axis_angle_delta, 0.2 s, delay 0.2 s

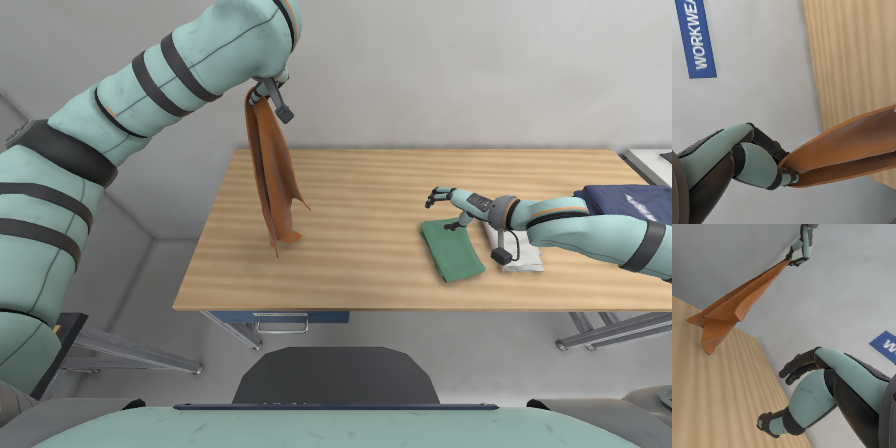R 415 -230 1102, 31 26 -91, 70 58 41, 50, tips 13 8 104, 18 70 105, 3 70 105. L 527 144 1305, 27 65 -71, -90 44 7, 0, tips 13 -31 106, 19 -42 105, 4 -41 106. Base. Head 0 53. Camera 72 -1 1530, 60 0 -80, 0 -100 0

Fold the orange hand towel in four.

right rotation: 0.02 1.00 -0.05 0.1; thumb: 0.0 0.0 0.0; index: 0.0 0.0 0.0; middle: 0.0 -0.1 0.0
left position: 0.0 0.0 0.0; rotation: -0.48 0.83 0.27 0.1; thumb: 0.1 -1.9 -0.7; index: -0.3 1.3 -0.6; middle: 0.0 0.6 -0.3
base: 0.0 0.0 0.0
